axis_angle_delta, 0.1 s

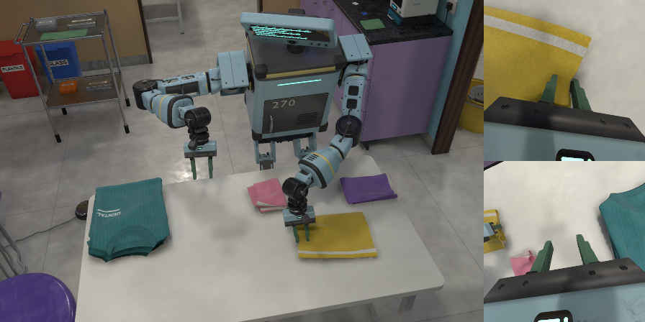R 408 -414 1050, 40 -4 -91, -10 -100 0, 46. L 569 -84 818, 29 8 -95, -11 -99 -12, 27. Base. Camera 1656 -416 2172, -75 9 -65, 15 99 -5

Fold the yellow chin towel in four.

right position: 0.0 0.0 0.0
left position: 0.0 0.3 -0.2; rotation: 0.07 1.00 0.06 0.5; gripper: 2.2
base: 0.0 0.0 0.0
